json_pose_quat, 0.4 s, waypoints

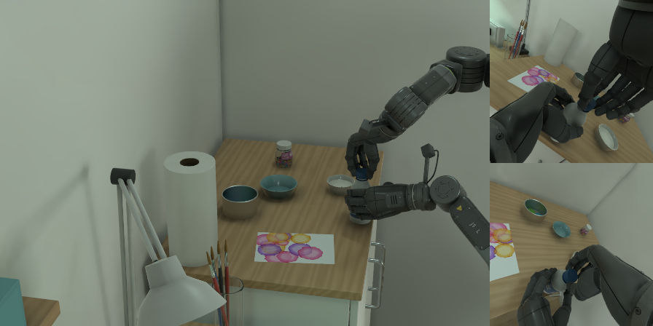R 568 -5 128, 0 0 -100, 76 -65 0, 19, tips 7 31 123, 23 64 125, 4 67 126, -12 59 122, -27 62 109. L 571 -3 77, 59 -71 -37, -78 -63 -3, 42, tips 15 -12 124, 21 -69 126, 5 -71 125, -12 -69 121, -28 -65 109. Camera 462 1699 972, 20 -88 -44, -98 -22 -1
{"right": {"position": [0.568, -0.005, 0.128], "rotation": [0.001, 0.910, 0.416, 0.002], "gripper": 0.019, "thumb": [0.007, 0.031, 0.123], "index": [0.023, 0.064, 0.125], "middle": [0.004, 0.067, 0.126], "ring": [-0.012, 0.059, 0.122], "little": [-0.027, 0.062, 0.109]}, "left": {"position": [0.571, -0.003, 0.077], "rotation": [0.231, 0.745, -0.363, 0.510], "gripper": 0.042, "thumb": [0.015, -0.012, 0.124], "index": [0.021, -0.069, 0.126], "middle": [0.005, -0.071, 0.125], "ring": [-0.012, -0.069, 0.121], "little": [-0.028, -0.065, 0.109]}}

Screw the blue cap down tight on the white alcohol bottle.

{"right": {"position": [0.569, -0.004, 0.128], "rotation": [0.001, 0.923, 0.384, 0.002], "gripper": 0.004, "thumb": [0.026, 0.067, 0.106], "index": [0.020, 0.044, 0.117], "middle": [0.005, 0.050, 0.119]}, "left": {"position": [0.571, -0.002, 0.075], "rotation": [0.228, 0.748, -0.360, 0.509], "gripper": 0.028, "thumb": [0.015, -0.048, 0.115], "index": [0.020, -0.050, 0.120], "middle": [0.005, -0.059, 0.121], "ring": [-0.011, -0.063, 0.120]}}
